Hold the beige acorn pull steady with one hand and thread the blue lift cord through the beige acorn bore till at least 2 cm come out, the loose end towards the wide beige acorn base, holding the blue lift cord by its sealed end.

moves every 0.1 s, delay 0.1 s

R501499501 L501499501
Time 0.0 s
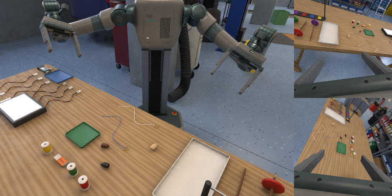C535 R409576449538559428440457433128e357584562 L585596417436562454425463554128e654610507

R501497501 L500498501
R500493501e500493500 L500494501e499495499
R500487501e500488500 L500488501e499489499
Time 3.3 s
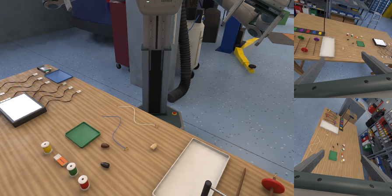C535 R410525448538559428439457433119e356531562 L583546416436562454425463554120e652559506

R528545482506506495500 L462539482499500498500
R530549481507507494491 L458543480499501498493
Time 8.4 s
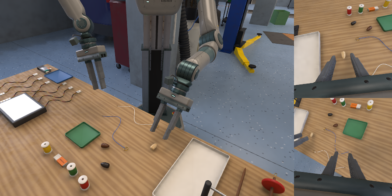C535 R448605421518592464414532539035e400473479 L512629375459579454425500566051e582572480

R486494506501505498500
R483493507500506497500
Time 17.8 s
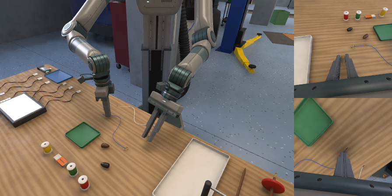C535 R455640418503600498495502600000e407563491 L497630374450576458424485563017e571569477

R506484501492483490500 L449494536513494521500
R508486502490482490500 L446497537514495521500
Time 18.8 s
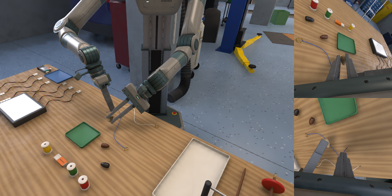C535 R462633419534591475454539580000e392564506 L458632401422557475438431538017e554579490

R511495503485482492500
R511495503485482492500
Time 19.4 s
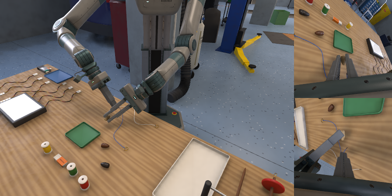C535 R466632419554578468440562551000e388565514 L456633402421556476439429536017e553579491

R500499495487490495500
R500500496490493497500
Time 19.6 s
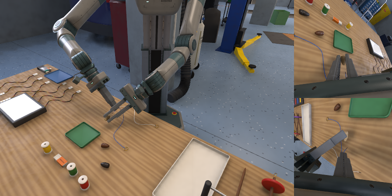C535 R466632418558574465439567542000e387566516 L456632402421556476439429536017e553579491

R500499498494496498500
hold
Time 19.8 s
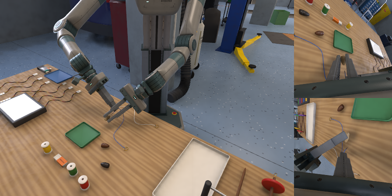C535 R465632418560571464439570537000e387567516 L456632402421556476439429536017e553579491

hold
hold
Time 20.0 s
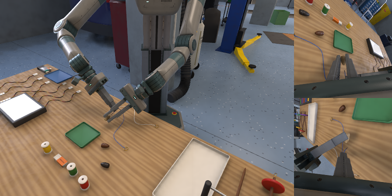C535 R465632417561571464439571537000e387567517 L456632402421556476439429536017e553579491

R501499501
hold
R501499501499499501500
R501499501497498502500
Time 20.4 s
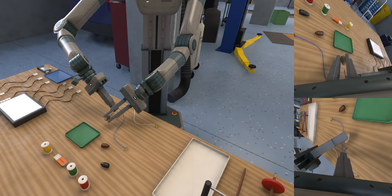C535 R465632417560571464439571536000e387567517 L456632402421556476439429536017e553579491

R501499501495496503500
R500500501492493505500
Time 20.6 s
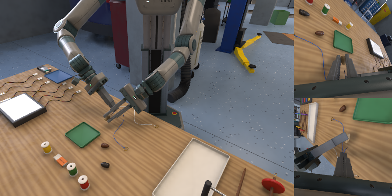C535 R465632417560571463438570534000e387567517 L456632402421556476439429536017e553579491

R500501501489491507500
R499501500487489509500
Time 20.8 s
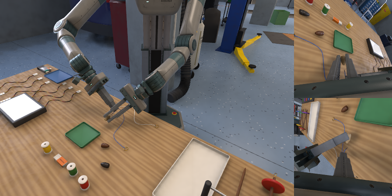C535 R465633417559571462434570527000e387567517 L456632402421556476439429536017e553579491

R499501500486489510500
R498501499485488510500
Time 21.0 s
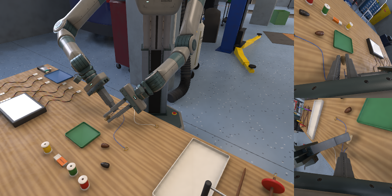C535 R465633417558571460429568518000e386566517 L456632402421556476439429536017e553579491

R498501499485488510500
R498501499487490508500
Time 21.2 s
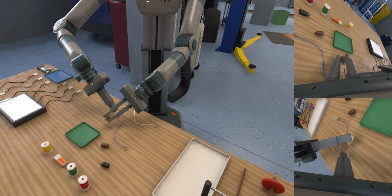C535 R464634417557571458424565507000e386566518 L456632402421556476439429536017e553579491

R499500500490492506500
R500499500494495504500
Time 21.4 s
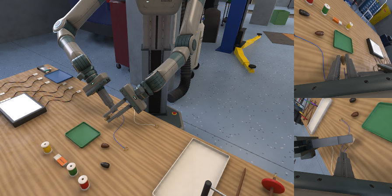C535 R464634417556571457422562499000e386566518 L456632402421556476439429536017e553579491

hold
hold
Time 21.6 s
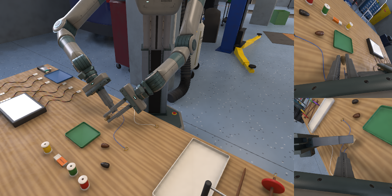C535 R464634416556570456421561496000e386566518 L456632402421556476439429536017e553579491

hold
R500499500
R500499499
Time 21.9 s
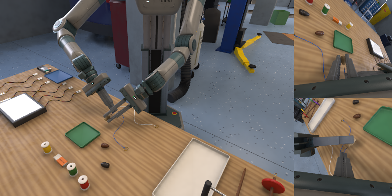C535 R464634416556570456420560496000e386566518 L456632402421556476439429536017e553579491

R499499498
R499499497
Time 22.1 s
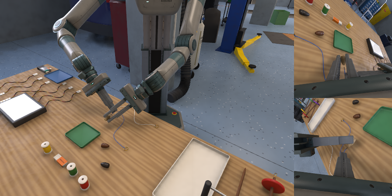C535 R464634416556570456421561496000e386566518 L456632402421556476439429536017e553579491

R498499497
R498498497500501500500
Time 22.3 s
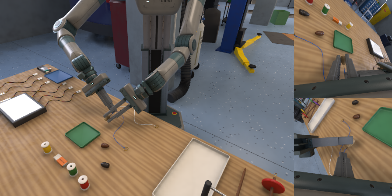C535 R463634415556570456420560496000e386566518 L456632402421556476439429536017e553579491

R499498496503503498500
R499498496506504496500
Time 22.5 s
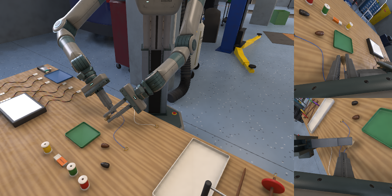C535 R463634415556570456421561496000e386566517 L456632402421556476439429536017e553579491

R499498496509506494500
R499497495511507493500
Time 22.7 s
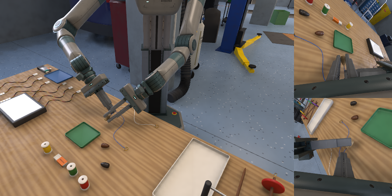C535 R462634414556571457422563500000e387566516 L456632402421556476439429536017e553579491

R499497495512508493500
R498497495512508492500
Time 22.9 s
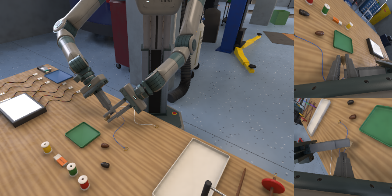C535 R462634413558571459425566507000e388566515 L456632402421556476439429536017e553579491

R499497496510507493500
R499498497508505495514
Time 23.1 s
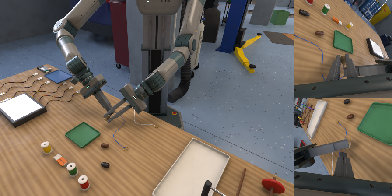C535 R462633412559571462428568515000e388566514 L456632402421556476439429536017e553579491

R500498499505503497500
hold
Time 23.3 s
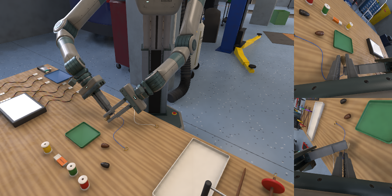C535 R461633411560571463431569520014e389566513 L456632402421556476439429536017e553579491

hold
R501498501500501500504
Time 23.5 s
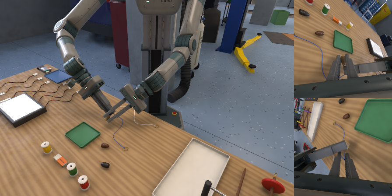C535 R461633411560571464431570522014e389566513 L456632402421556476439429536017e553579491

R499498503
R497497505500500500505
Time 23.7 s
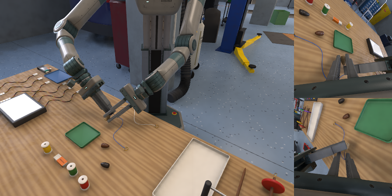C535 R461633411560571463432570522018e389566513 L456632402421556476439429536017e553579491

R495496506
R494496506
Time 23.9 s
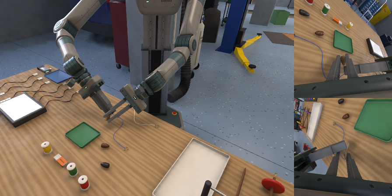C535 R461633412560571463432570522023e388566514 L456633402421556476439429536017e553579491

R496497505
hold
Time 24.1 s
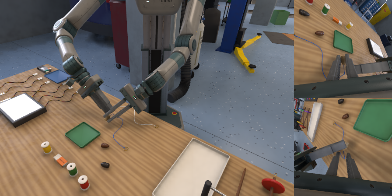C535 R460632413560571463432570522023e387565515 L456632402421556476439429536017e553579491

hold
hold
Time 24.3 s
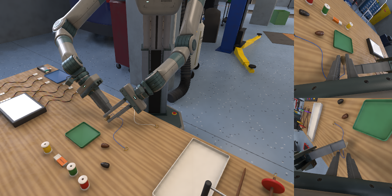C535 R459632413561571463432570522023e387565515 L456632402421556476439429536017e553579491

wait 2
R500499502
hold
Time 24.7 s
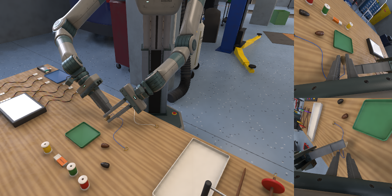C535 R459632413561571464432570522023e387565515 L456632402421556476439429536017e553579491

hold
hold
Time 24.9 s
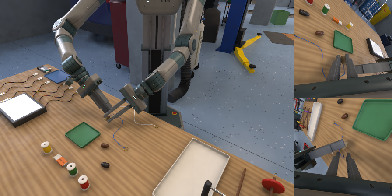C535 R459632413561571464432570522023e387565515 L456632402421556476439429536017e553579491

R502500504502503499500
R504501508504505498500
R506503513507508496500
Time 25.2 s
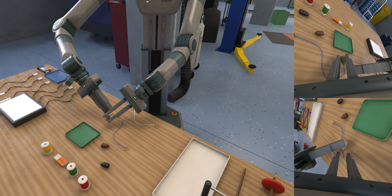C535 R459633414560571463432570524023e387565515 L456632402421556476439429536017e553579491

R509504514508509495497
R510507510506508496500
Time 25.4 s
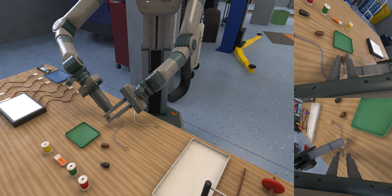C535 R460633415560571464435570529022e386565517 L456632402421556476439429536017e553579491

R511509505504505497500
R511509501
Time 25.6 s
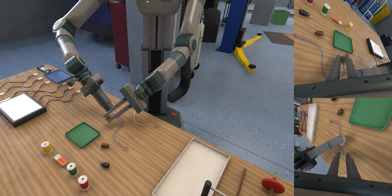C535 R461635417560571463438571534020e387566517 L456632402421556476439429536017e553579491

R509507498
R506504498
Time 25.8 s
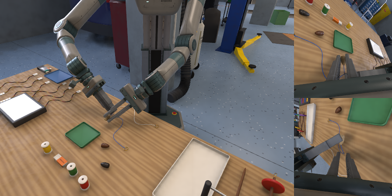C535 R463636417561571463439571536020e388568517 L456633402421556476439429536017e553579491

hold
hold
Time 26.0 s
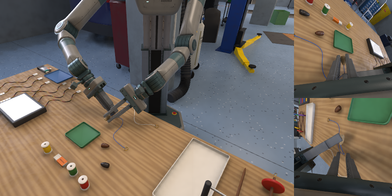C535 R464637416561571463439571536020e389568516 L456633402421556476439429536017e553579491

R501499501500500500480
hold
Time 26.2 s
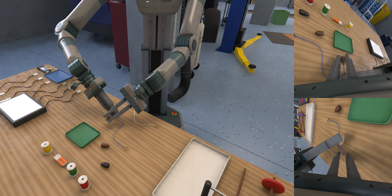C535 R464637416561571463439571536020e389568516 L456632402421556476439429536017e553579491

hold
hold
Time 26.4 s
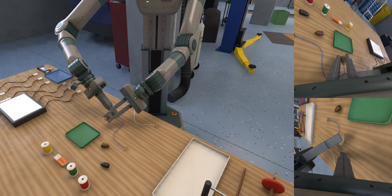C535 R464637416561571464439571536000e389568516 L456632402421556476439429536017e553579491

hold
R501498500
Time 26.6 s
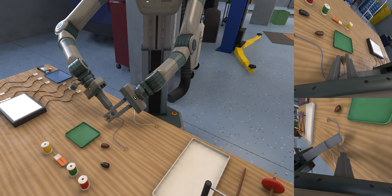C535 R464637416561571464440571536000e389568516 L456632402421556476439429536017e553579491

R501497499
R500496496
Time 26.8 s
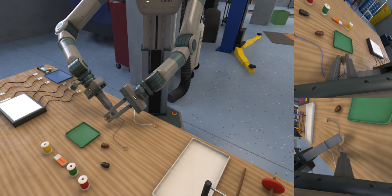C535 R464637416561571464440571536000e389568516 L456632402421556476439429536017e553579491

R499495494
R499495493
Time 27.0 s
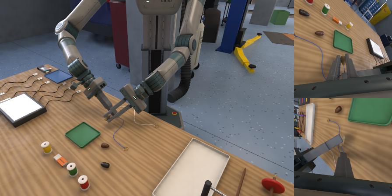C535 R463637415561570464440571536000e389568515 L456632402421556476439429536017e553579491

R499495493
R499495493
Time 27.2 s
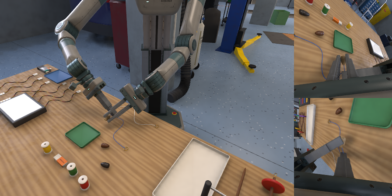C535 R463636414561570464440571536000e389568514 L456632402421556476439429536017e553579491

R499495493
R499495493
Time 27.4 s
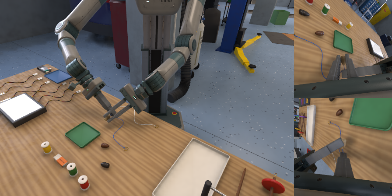C535 R463635412561571464439571536000e390567514 L456632402421556476439429536017e553579491

R499495494
R499496495
